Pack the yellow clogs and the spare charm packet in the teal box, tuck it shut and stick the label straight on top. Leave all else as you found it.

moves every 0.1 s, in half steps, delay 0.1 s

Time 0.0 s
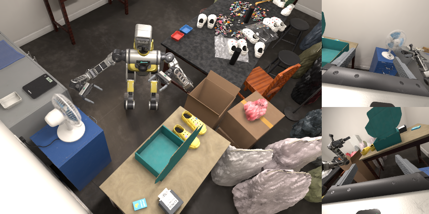C556 R410850500590507457457525413110e379883583 L515821509430507429429497570110e593876560

hold
R500498500 L500498500
R500490500e500490500 L500490500e500490500
R500480500e500480500 L500480500e500480500
R500472500e500470500 L500472500e500472502
R500464500e500464500 L500466500e500464502
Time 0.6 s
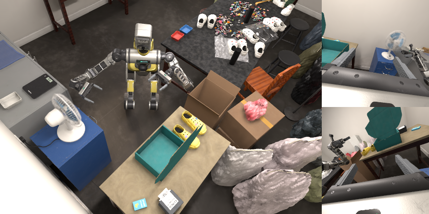C556 R410848500590507457457525413110e379881583 L515818509430507429429497570110e593874560

R500456500e500458500 L500456500e500458498
R500450500e498454498 L500448500e498452494
R500450500e498454498 L500448500e498450494
R500456500e498456500 L500456500e500456498
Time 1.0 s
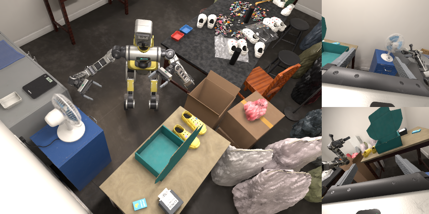C556 R410838500590507457457525413110e378872582 L515809509430507429429497570110e593864559

R500460500e500460500 L500462500e500460502
R500460500e500460500 L500462500e500460502
R500458500e500460500 L500460500e500458500
R500462500e500462500 L500460500e500460500
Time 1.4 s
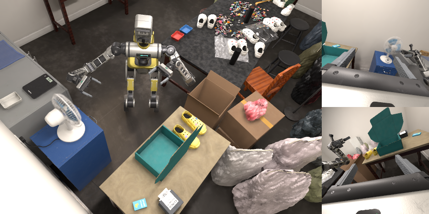C556 R410829500590507457457525413110e378862582 L515799509430507429429497570110e593854559

R500460500e500462500 L500460500e500460500
R500462500e500462500 L500460500e500462500
R500462500e500462502 L500462500e500462502
R500462500e500460500 L500462500e500462500
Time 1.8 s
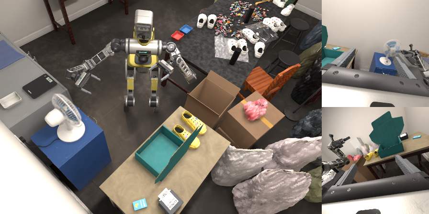C556 R410820500590507457457525413110e378853582 L515790509430507429429497570110e593845558

R500462500e500462500 L500462500e500462500
R500464500e500462500 L500464500e500464502
R500462500e500462500 L500462500e500462502
R500460500e500460500 L500460500e500460500
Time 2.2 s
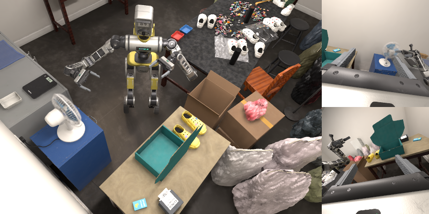C556 R410811500590507457457525413110e378845582 L515782509430507429429497570110e593837559

R500460500e500460500 L500460500e500460500
R500458500e500460500 L500460500e500460500
R500462500e500462500 L500462500e500462500
R500462500e500462500 L500462500e500462500
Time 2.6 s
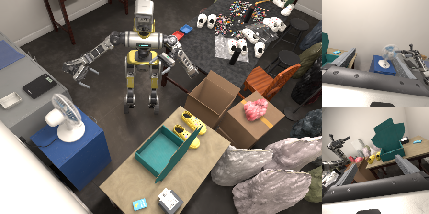C556 R410802500590507457457525413110e378836582 L515772509430507429429497570110e593828559

R500462500e500462500 L500462500e500462500
R500462500e500462500 L500462500e500462500
R500464500e502464500 L500464500e500464502
R500470500e502464502 L500468500e500468506
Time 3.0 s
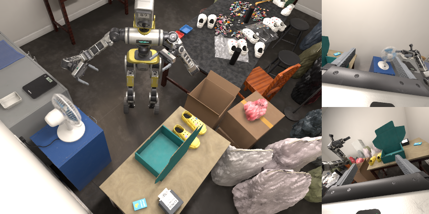C556 R410794500590507457457525413110e378827582 L515764509430507429429497570110e593819558

R500478500e504470504 L500478500e502476510
R500488500e502484502 L500488500e502486506
hold
L500498500
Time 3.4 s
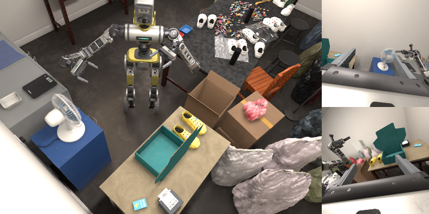C556 R410789500590507457457525413110e379821583 L515759509430507429429497570110e593814560

hold
hold
hold
R520478505502506506500 L500532498510494494500
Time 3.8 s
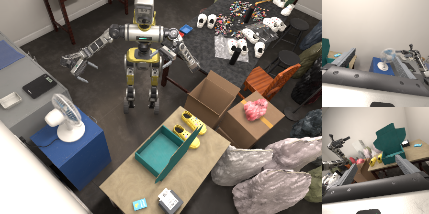C556 R410789500590507457457525413110e379821583 L515759509430507429429497570110e594814560

R540458508505514514500 L502570496521488489500
R557442513507520520500 L504600498529482483500
R567432513509524524500 L504618498535478480500
R571426513509524524500 L504624498537478480500
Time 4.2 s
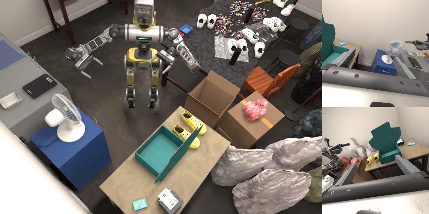C556 R420779501583520448444523420110e375816585 L515776509439526425421493561110e594816562

R567428515507524524500 L506620498535480480500
R552444512505518518500 L506592500527484483500
R534462508505512512500 L504562500519488489500
R526470505504510508500 L502548498514490491500
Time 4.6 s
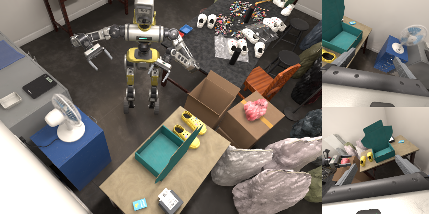C556 R433765504569536437429517431110e365794586 L517799508455550426413492548110e593819564

R524470505502510508500e506478466 L502546500514492491500
R526470505504510510500e517496441 L502548500514492493500
R532466505505510512500e525490423 L502556500516490491500
R538460508505512514500e538484406 L502566500521488489500
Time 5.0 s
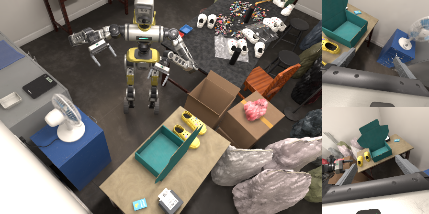C556 R440758505560544433422513438110e367785574 L517812508465563430408494540110e590822564

R542454510503514514500e555474394 L504572502523488489500
R546450512503516516500e565456395 L504578502525486487500
R549444514505518518500 L506588502527484483500e484508491
R546446512507518518500e559406441 L504584504525484485500e497492486
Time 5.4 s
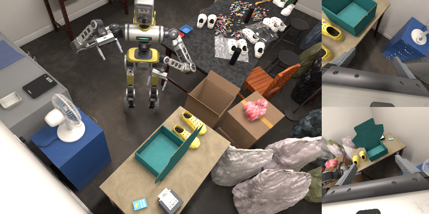C556 R448749508548552429415506447110e377780556 L518827509478576439405496530110e587824564

R534460510503514512500e535420476 L504560502519488489500e505482484
R518478507502508506500e514452497 L504534502510494494500e506484490
L500512502504498498500e504492496
hold
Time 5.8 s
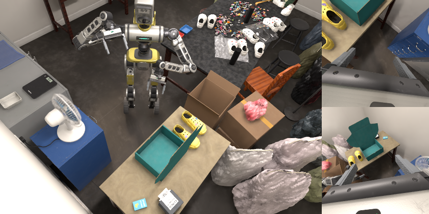C556 R455741509537557427410500455110e386763548 L519839509488584447403500523110e587822561

R500500500
hold
B502500499
B508500497
B517500493
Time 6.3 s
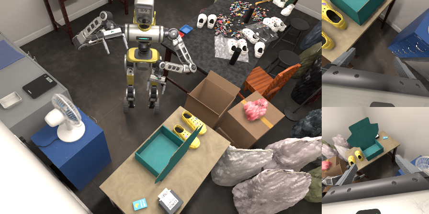C556 R455741509537557427411500455110e385763548 L518838509488584447403500523110e587822560

B526500489
B535499485
B544499481
B551499478
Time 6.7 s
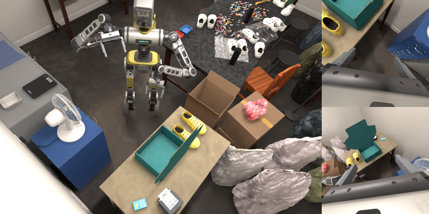C556 R451741498534557425409500459110e382763538 L514838495486584447404500526110e585822540

B556499476
B560499475
R498500500 B564499473
B566498471
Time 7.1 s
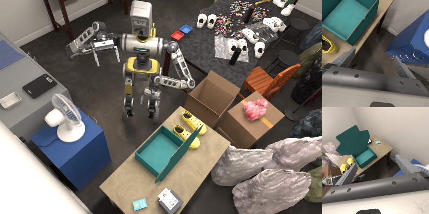C556 R443741478529557423406500465110e378763525 L506838471482584448406500533110e580822515

B567498471
L498500500 B567498472
B565498472
B562498473
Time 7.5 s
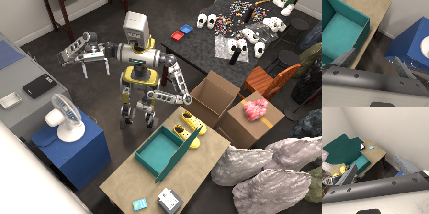C556 R430741453522557421404500473110e370763505 L493838441478584450409500541110e570822478

B557499476
B551499478
B545499481
B538499484
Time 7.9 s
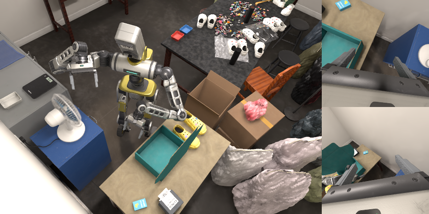C556 R418742432516557420402500481110e362763489 L479839415474584452412500548110e559822446

B529500487
R502498502 L502498502 B520500491
R504498504500500502500 B511500495
B503500500
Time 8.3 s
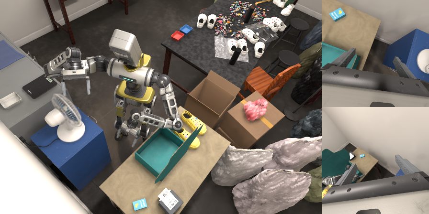C556 R410742421513557419401501485110e357763481 L471839402472584453414500552110e552822430

B500500507
B500500515
B501500523
R500500496 L502502498 B502500531
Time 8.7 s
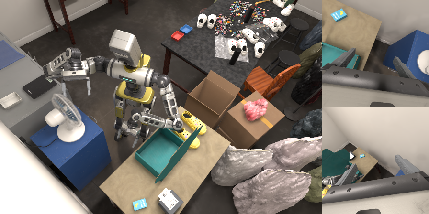C556 R412741420514557419402500483110e357763477 L473838401473584453413500550110e554822431

B502500539
R502500500 B502500546
R502500500 B502500553
B502500559
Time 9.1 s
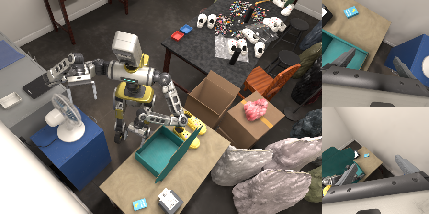C556 R423741412523558422404500471110e362763463 L486838401479584450408500539110e563822439

B503500564
L502500500 B503500568
B503501572
R502500500 B503501576
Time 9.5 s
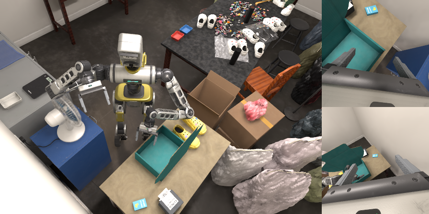C556 R443741402538558428412500453110e374763440 L507838403489584447402500521110e575822456

B503500578
B502500580
B503500580
B503500580
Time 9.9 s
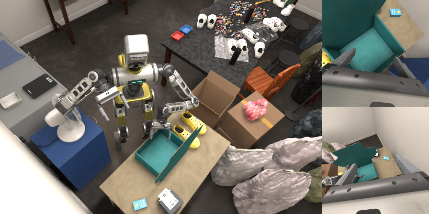C556 R471742395554558439425500433110e394763416 L532838412502584446400500497110e585822480

B503500579
B503500578
B503500575
B503501571
